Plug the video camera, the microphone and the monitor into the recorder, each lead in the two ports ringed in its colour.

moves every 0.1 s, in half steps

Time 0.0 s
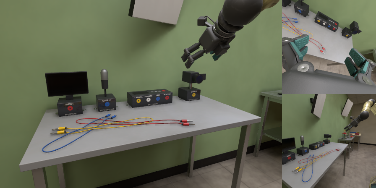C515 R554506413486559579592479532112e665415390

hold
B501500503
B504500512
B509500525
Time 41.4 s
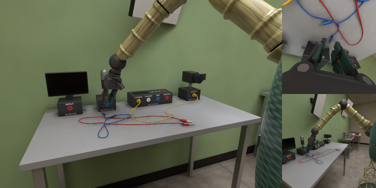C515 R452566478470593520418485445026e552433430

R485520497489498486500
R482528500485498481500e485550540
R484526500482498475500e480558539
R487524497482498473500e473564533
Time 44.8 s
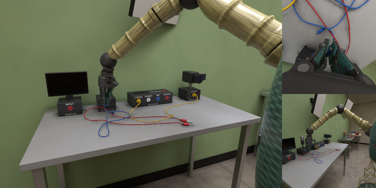C515 R449567476482598507415488448011e549444439

R534482488513516528500e540434470
R547504489493522516500
R537524500475516508500
R516528509464506504500
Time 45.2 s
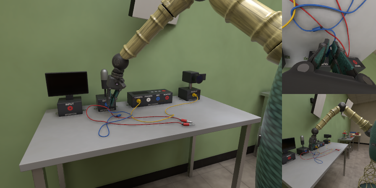C515 R457569475471596503412475461011e559436440

R503526512462500503500
R499522513466498504500
R495518515477500505500
R494514518485500506500
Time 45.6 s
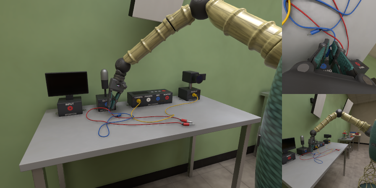C515 R456573478469594483412465467011e568450459

R496508511
hold
R500498500
hold
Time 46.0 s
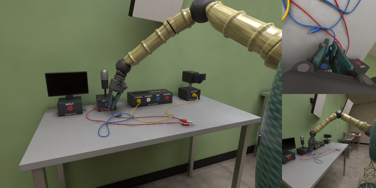C515 R456574479468593481413463467011e569454462

hold
hold
R496500501
R495500505
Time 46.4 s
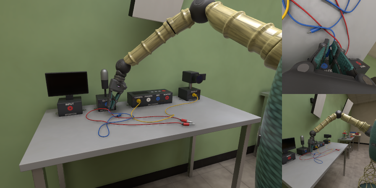C515 R455574480468593481413463467011e569454462

R494502508
R494502508
R494500508
R495500507
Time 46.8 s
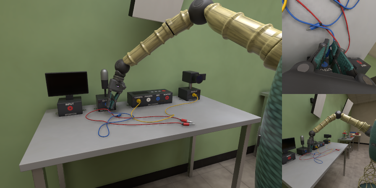C515 R454574482468593480413463467011e568455463

R496500509
R496500509
R496500509
R495500507
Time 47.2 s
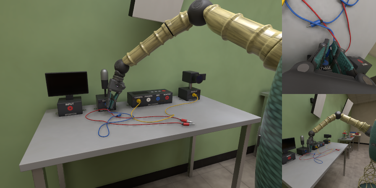C515 R453575484468593480413463467011e567457463

R495500507
R496500509
R496500509
R496500509
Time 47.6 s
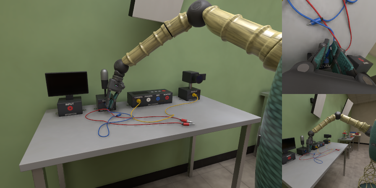C515 R452575486468593480413463467011e567458463

R494498510
R496498509
R495500513
R495500513
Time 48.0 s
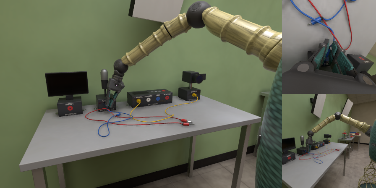C515 R451575488468593480413463467011e566459464

R493500514
R493500514
R492502518
R490502521
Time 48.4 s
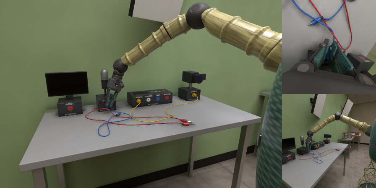C515 R451574488469593479413464467011e565461464

R491502523
R492502518
R490502521
R498502500502502502500
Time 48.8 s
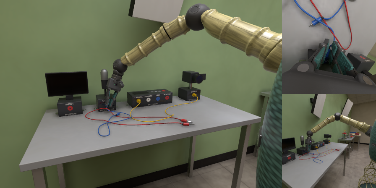C515 R451574489470593479413464467011e565462465

hold
hold
hold
hold
hold
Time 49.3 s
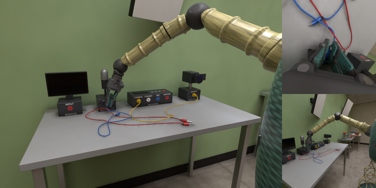C515 R451575489469593480413464467011e565461464

R500500500502502502500
R502500498
hold
hold
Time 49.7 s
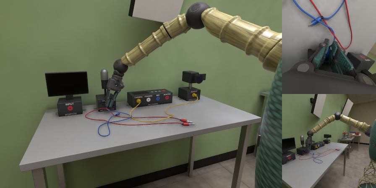C515 R451575489468593481413463468011e566460464

hold
R500500498500500500515
hold
R500498498
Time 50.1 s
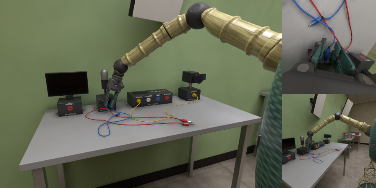C515 R451575489468593481413463467026e566460464

R502494498
R510476491502502500500
R519460485506506499500
R524456480519514496500
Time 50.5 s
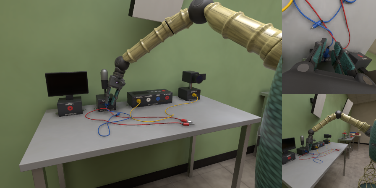C515 R454569487468593485412465469026e568455462

R523464476532522495500
R524470472536528494500e455394377
R530474469534534496500e446406363
R538480467520540499500e454422369
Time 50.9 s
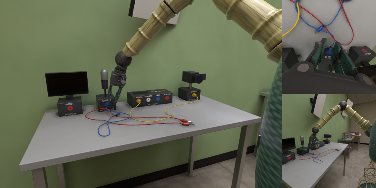C515 R460563481470594515405473483026e560433438

R545486463503546503500
R546494467491546506500
R543502474487544505500
R535510482485538506500
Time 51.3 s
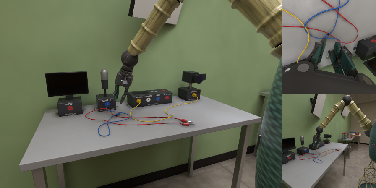C515 R470563475472594519407469518026e557423421

R526514488489532507500
R521520495495526505500
R514520499498520502500
R504514499
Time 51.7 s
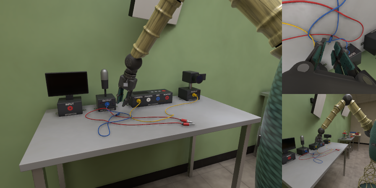C515 R474567474472594520413466535026e555422418

R500504500
hold
hold
hold
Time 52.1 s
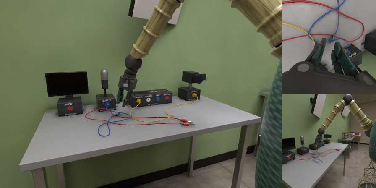C515 R474567474472594520413467535026e555423418

hold
hold
R498500498
hold
hold
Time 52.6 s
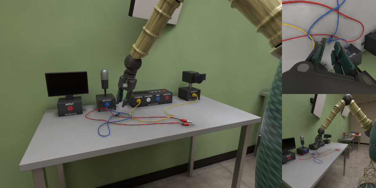C515 R473567474472594520413467535026e554423418

hold
R490506492497500497494
R476512485492500492500
R472516484484500485500
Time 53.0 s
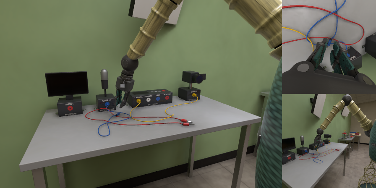C515 R470569472476596516411472536020e552425418

R476516485481500482500
R483518488479500482500
R485520487479500482500
R488522491481498482500
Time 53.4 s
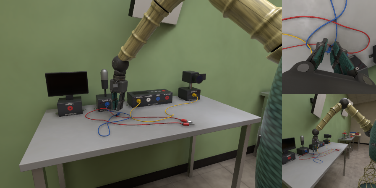C515 R466573469491600501408491539020e548432424

R490524494484498485500
R493526495490500490500e488534529
R497528497495500495500e490526521
R500526498e492518510
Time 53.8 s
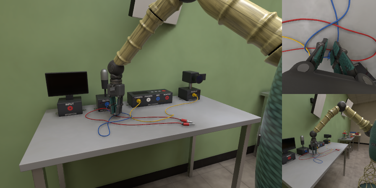C515 R465579468498600494408500539020e544440429

R498516500498500500500e495512505
R499508506e501510512
R499504515497500503500e506510519
R498502519e509510522
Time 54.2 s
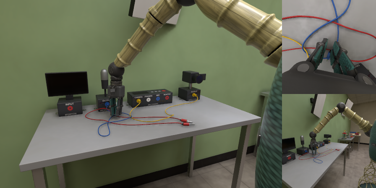C515 R465581470496600492408500539020e544443432

R499500521497500503500e510512524
R499500521494500501500
R498504519494500501500
R499510513495500503500
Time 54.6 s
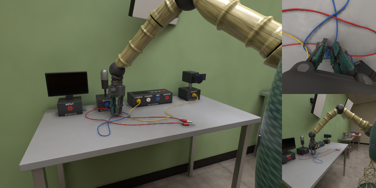C515 R464582475495599488408500539020e546446437

R499512504495500503500
R500510500495500503500
R502510498
hold
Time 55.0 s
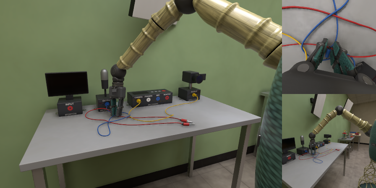C515 R464584475493599485408500539020e547448441

R500502498
R500500500500500500480
hold
hold
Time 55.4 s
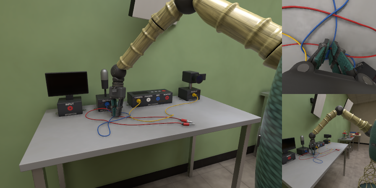C515 R464584475493599485408500539011e547448441

hold
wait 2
R496496491
R492490481
R488486474
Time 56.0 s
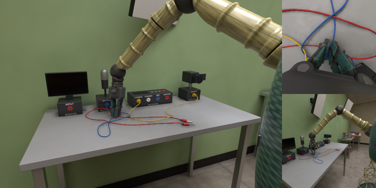C515 R463583473493599485408500539011e547447440

R487484470
R487482470
R489478472
R496460482
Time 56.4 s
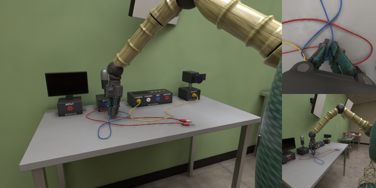C515 R461579467493599485408500539011e546444435

R509442496502498502500
R534432513515490511500
R559436525527484520500
R585448538536480521500e584414474
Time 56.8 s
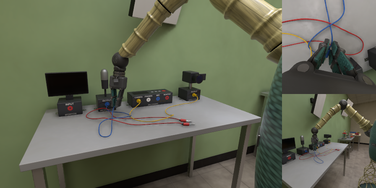C515 R468566469486599495406488532011e556430431

R601464547539478516500
R608480551533478509500
R610490551525480500500
R610500551517478494500
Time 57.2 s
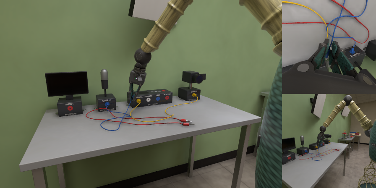C515 R488561478476596515404474514011e572417427

R611506553512478491500
R611512555510478490500
R611516555508476490500
R607522555500474492500e594514571
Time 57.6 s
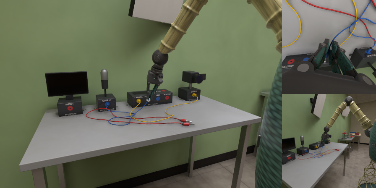C515 R515563491478596520402480492011e586415434

R601526557492474492500e620532594
R579526550483476498500e627548598
R554524537476478503500e617560590
R539520528474480504500e598566580
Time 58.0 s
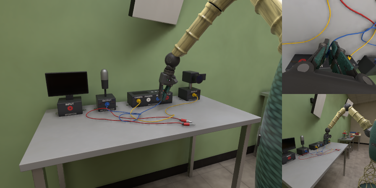C515 R531568501478597507405480477011e613425455

R528520524473482508500e586570573
R518520525476484510500e579574566
R508518525482486510500e560568554
R501514520489492507500e537550535
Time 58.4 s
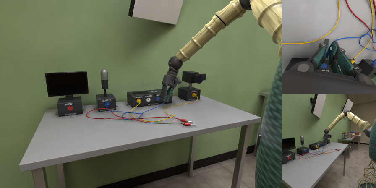C515 R537573508472595484411468469011e629440469

R498506509497496503500e516526517
Re505506503
hold
hold
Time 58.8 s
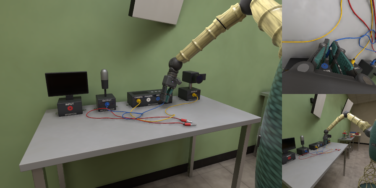C515 R537574509471594482412466467011e632443471

R498500500
R495500503
R491500504
R491502506
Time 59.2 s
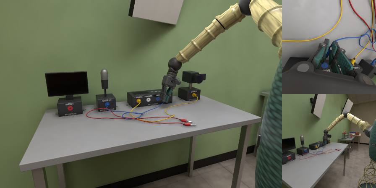C515 R536574510471594482412467467011e630444471

R491502506
R492500508
R494500508
R494500508
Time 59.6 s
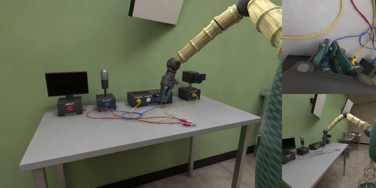C515 R534575512471594482412467467011e629445472

R494500508
R494500510
R494500510
R496498509
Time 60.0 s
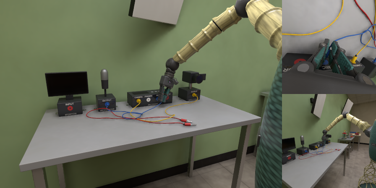C515 R533575514471594482412467467011e627446473

R496498509
R496500509
R496500509
R494498512
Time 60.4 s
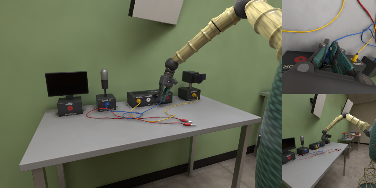C515 R532575516471594482411467468011e626447474

R494498512
R494498510
R493498514
R491500516
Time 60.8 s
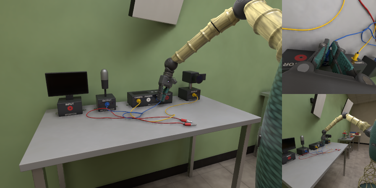C515 R532575517472594481411467468011e626448474

R492500518
R491500516
R491500516
R490500519
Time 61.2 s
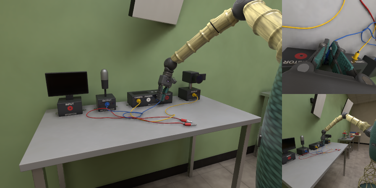C515 R531575518472594480411467468011e625449475

R498502500502500502500
hold
hold
R496500501
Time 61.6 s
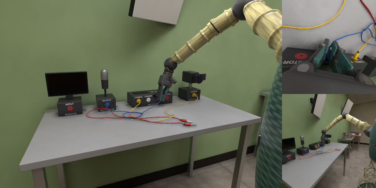C515 R531575518472594480412467467011e625449475

hold
hold
R496500499503502503500
R497500497
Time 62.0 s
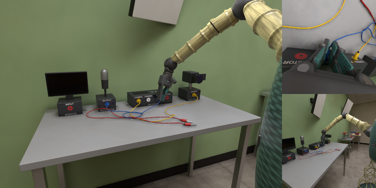C515 R531575518471594481411466468011e626448474

R497500497502500502500
hold
hold
R500498498500500500515
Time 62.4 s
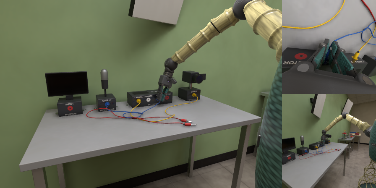C515 R531575518471594482411466468011e626448474

hold
R502498498
R503494497
R511476493502504500500
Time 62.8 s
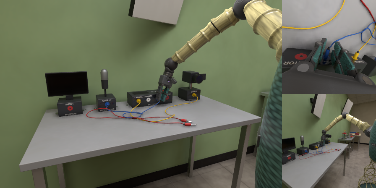C515 R532575518471594481412466468026e626448474

R519460483505512497500
R520458473512526491500
R518466469520540487500e454408426
R513476468522544487500
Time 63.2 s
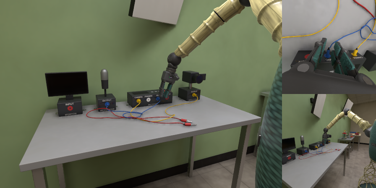C515 R536567514474596495405473483026e623433463

R515480468521544491500
R517482467519546494500
R517482459518550498500
R517482451515556503500
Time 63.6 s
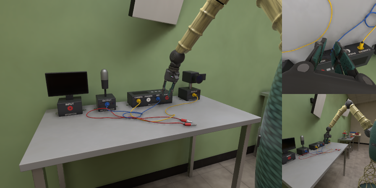C515 R540563506480596517404477514026e603415441

R520484444508562506500
R523486439498564511500
R523488437491562514500
R522490435488560517500
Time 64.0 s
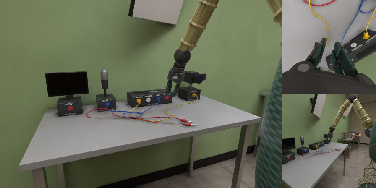C515 R545560493483595526423471557026e590406421

R524492433487562515500
R523494431487562515500
R520494428485562516500
R520496428483560514500
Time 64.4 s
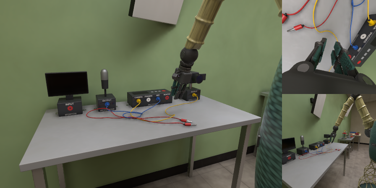C515 R550559478483595525463471588026e589401410

R521500430478560511500e497486462
R521504430475558508500e491488463
R521506432476558503500e480492459
R520508434480558503500e474496457
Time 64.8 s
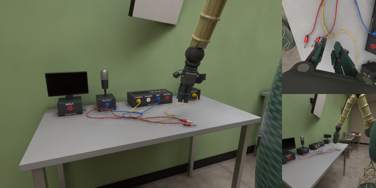C515 R555559463487598516508485599026e587399400

R517512441486552503500e471498462
R513516450492546502500e472502469
R508522465496536501500e477506489
R506524480498524502500e483508506
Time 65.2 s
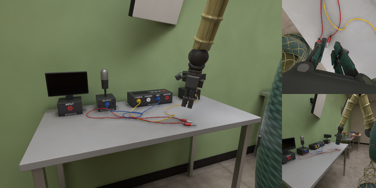C515 R558563452490599513542492590026e582399394

R502516491500512502500e490506510
Re497502505
hold
hold
